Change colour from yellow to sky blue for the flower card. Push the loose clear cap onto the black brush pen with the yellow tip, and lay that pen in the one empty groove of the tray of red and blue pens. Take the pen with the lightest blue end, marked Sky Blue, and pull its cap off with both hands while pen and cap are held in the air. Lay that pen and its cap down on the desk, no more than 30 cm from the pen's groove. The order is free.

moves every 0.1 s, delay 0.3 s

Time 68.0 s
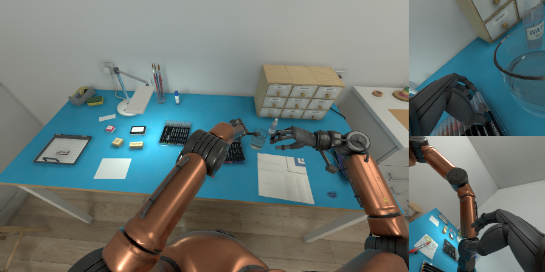C550 R561621342425564517437424514027t512519604i520559606m506560605r492534555e616634262 L545681398521598501504500400019t514483590i514438591m505464562r491466555e501596315

hold
hold
L500501499
L500502499
L500503499
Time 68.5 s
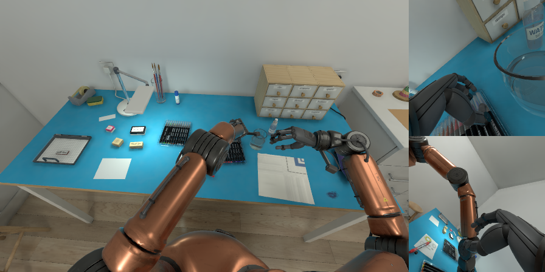C550 R561621342425564517437424514027t512519604i520559606m506560605r492534555e616634262 L545680397520598501504500400019t513483590i514438591m505464562r491466555e501595315

L500504500500499499500
L500500500500500500500t501501501
L499500499
hold
Lt500501501
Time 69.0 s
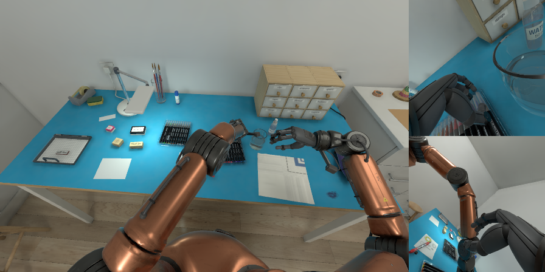C550 R561621342425564517437424514027t512519604i520559606m506560605r492534555e616634262 L545681397521598501505500400019t513482590i514438591m505464562r491466555e502596315

Lt500502501
hold
hold
Lt499502501
L500502500t500496500i501505500
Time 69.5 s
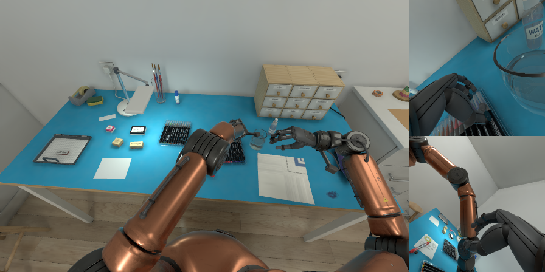C550 R561621342425564517437424514027t512519604i520559606m506560605r492534555e616634262 L545681397520598501504500400019t514482590i514438591m505464562r491466555e501595315

hold
L499502499500499500500
Lt500497500i500499500
hold
L500501500t500500501i499500500
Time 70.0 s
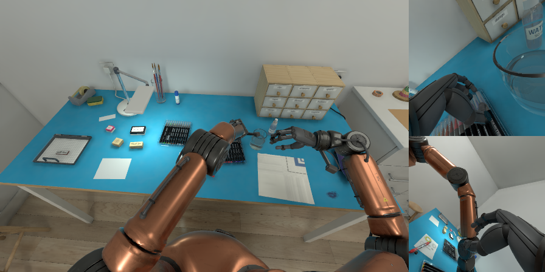C550 R561621342425564517437424514027t512519604i520559606m506560605r492534555e616634262 L545681397521598501504500400016t514481590i514441591m505464562r491466555e501595315

Lt500501500i500504499m500500499
Lt500500499m500500497r500500498
Lt500499499i501504499
Lt500498500m500500497r500500497
Lm500500497
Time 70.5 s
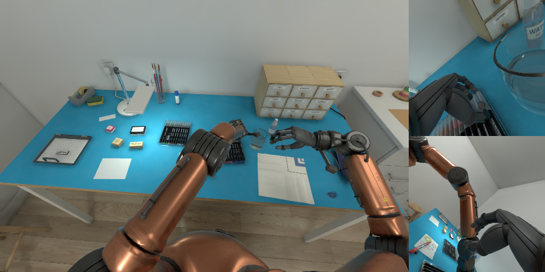C550 R561621342425564517437424514027t512519604i520559606m506560605r492534555e616634262 L545681397520598501505500400014t514479590i514441591m505463562r491466555e502595315

L500499500r500500498
L500498500m500500498r500499498
L500495500
L500491500
L501487500t500497499i500504500m500500499r500499499
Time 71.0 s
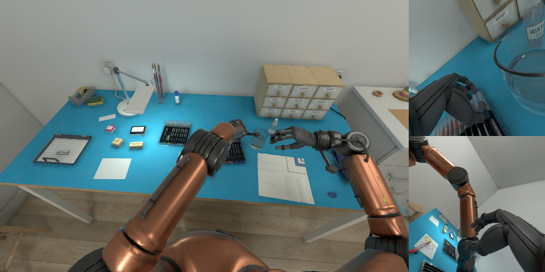C550 R561621342425564517437424514027t512519604i520559606m506560605r492534555e616634262 L545681397520598501505500400014t514479590i515442591m505463557r491466552e502595315

L501486500
L500488499
L499491499
L500494500
L500498500
